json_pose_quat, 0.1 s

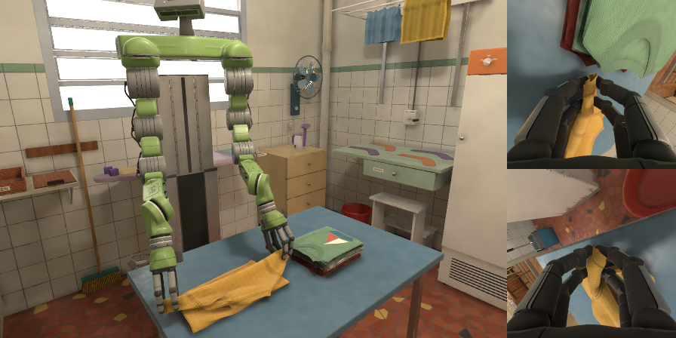R 616 -298 43, 49 -9 -87, -83 26 -50, 0, tips 19 -3 147, 18 12 148, -18 11 147, -18 -5 147. L 561 108 43, 49 9 -87, 80 34 49, 0, tips 19 8 147, 18 -7 148, -18 -8 148, -18 8 148. Base. Camera 1343 -435 599, -84 47 -26, 49 87 -2
{"right": {"position": [0.616, -0.298, 0.043], "rotation": [0.178, -0.579, 0.773, -0.189], "gripper": 0.000, "thumb": [0.019, -0.003, 0.147], "index": [0.018, 0.012, 0.148], "middle": [-0.018, 0.011, 0.147], "ring": [-0.018, -0.005, 0.147]}, "left": {"position": [0.561, 0.108, 0.043], "rotation": [0.184, 0.546, 0.797, 0.181], "gripper": 0.000, "thumb": [0.019, 0.008, 0.147], "index": [0.018, -0.007, 0.148], "middle": [-0.018, -0.008, 0.148], "ring": [-0.018, 0.008, 0.148]}, "base": [0.000, 0.000, 0.000]}

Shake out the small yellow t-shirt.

{"right": {"thumb": [0.018, 0.029, 0.125], "index": [0.018, -0.034, 0.115], "middle": [-0.018, -0.032, 0.115], "ring": [-0.018, 0.037, 0.113]}, "left": {"thumb": [0.018, -0.025, 0.126], "index": [0.018, 0.037, 0.113], "middle": [-0.018, 0.037, 0.113], "ring": [-0.018, -0.039, 0.112]}}
